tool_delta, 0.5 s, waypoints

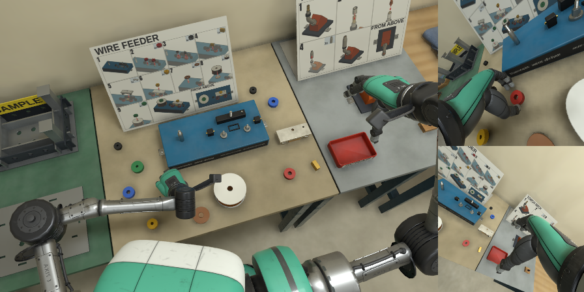R 290 606 347, 0 100 0, -28 0 96, 96, tips 15 -12 123, 21 106 124, 4 106 125, -13 107 122, -28 104 102. L -153 960 296, -1 100 2, 55 2 -83, 45, tips 15 -18 124, 23 -78 125, 6 -77 125, -10 -40 65, -21 -39 59. Camera 986, -3 91 41, 100 3 0

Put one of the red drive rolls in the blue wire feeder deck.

R500500500 L500501512499500501506t500504500i500498500m500497500r500501501l500501501
